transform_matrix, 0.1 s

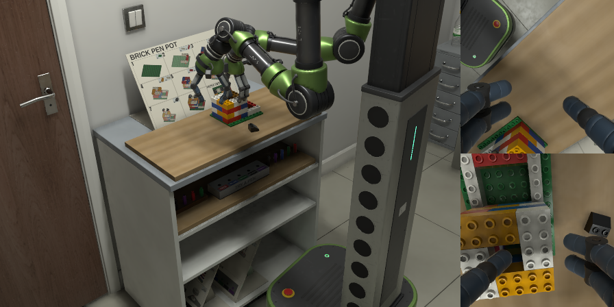R 494 14 118, -6 1 -100, -98 16 6, 49, tips 0 -33 145, 12 33 146, -12 34 146. L 416 219 206, 0 0 -100, 82 57 0, 49, tips 0 34 145, 12 -32 146, -12 -32 146. Base. Camera -683 1331 930, 58 -63 -51, -75 -66 -3
right matrix: -0.165 -0.984 -0.062 0.494 -0.986 0.165 0.010 0.014 0.001 0.062 -0.998 0.118; gripper: 0.049; thumb: 0.000 -0.033 0.145; index: 0.012 0.033 0.146; middle: -0.012 0.034 0.146
left matrix: -0.573 0.819 0.000 0.416 0.819 0.573 -0.005 0.219 -0.004 -0.002 -1.000 0.206; gripper: 0.049; thumb: 0.000 0.034 0.145; index: 0.012 -0.032 0.146; middle: -0.012 -0.032 0.146
base: 0.000 0.000 0.000

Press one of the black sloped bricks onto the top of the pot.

right matrix: -0.300 -0.954 -0.008 0.456 -0.953 0.299 0.042 0.025 -0.037 0.020 -0.999 0.133; gripper: 0.053; thumb: 0.000 -0.036 0.145; index: 0.012 0.035 0.147; middle: -0.012 0.034 0.147
left matrix: -0.573 0.819 0.000 0.416 0.819 0.573 -0.005 0.219 -0.004 -0.003 -1.000 0.206; thumb: 0.000 0.033 0.145; index: 0.012 -0.033 0.146
